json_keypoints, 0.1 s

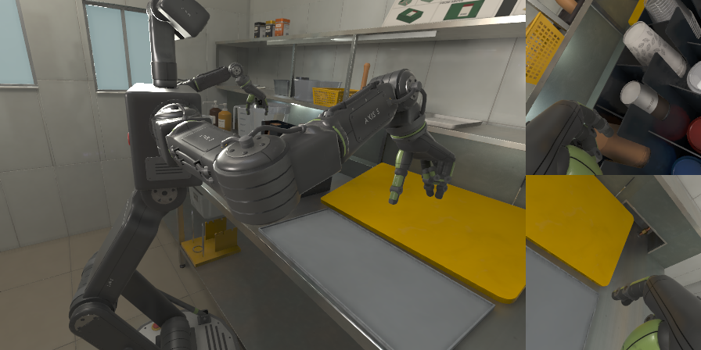R 481 -447 293, 1 -17 -99, 100 7 0, 96, tips 15 -12 123, 24 104 125, 6 106 125, -10 40 66, -21 39 59. L 452 501 307, 7 14 -99, -96 27 -3, 49, tips 15 -3 124, 15 -90 126, 6 -43 74, -10 -40 66, -21 -39 59. Base. Camera 11 -823 512, 32 88 -36, 94 -33 6
{"right": {"points": [479.5, -426.4, 410.9, 422.8, -450.9, 292.8, 538.5, -442.4, 292.5], "thumb": [15.0, -12.2, 123.0], "index": [23.6, 104.3, 124.8], "middle": [6.1, 106.4, 124.9], "ring": [-9.6, 39.9, 65.6], "little": [-21.0, 39.2, 59.2]}, "left": {"points": [442.9, 483.5, 425.7, 418.7, 510.0, 306.2, 484.8, 491.5, 308.4], "thumb": [14.8, -2.9, 123.9], "index": [14.8, -89.7, 125.7], "middle": [6.0, -43.2, 74.2], "ring": [-9.6, -40.5, 65.9], "little": [-21.0, -39.1, 59.3]}, "base": [0.0, 0.0, 0.000]}

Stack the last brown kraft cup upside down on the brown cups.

{"right": {"points": [479.9, -426.6, 410.5, 423.2, -451.2, 292.5, 538.9, -442.7, 292.1], "thumb": [15.2, -12.4, 122.7], "index": [23.7, 105.5, 125.0], "ring": [-9.6, 39.8, 65.6], "little": [-21.6, 39.2, 59.5]}, "left": {"points": [395.2, 458.7, 424.2, 370.8, 487.5, 305.3, 435.4, 466.3, 306.4], "index": [15.6, -90.0, 125.7], "middle": [6.0, -43.3, 74.3], "ring": [-9.6, -40.5, 65.6], "little": [-21.2, -39.5, 58.9]}, "base": [0.0, 0.1, 0.000]}
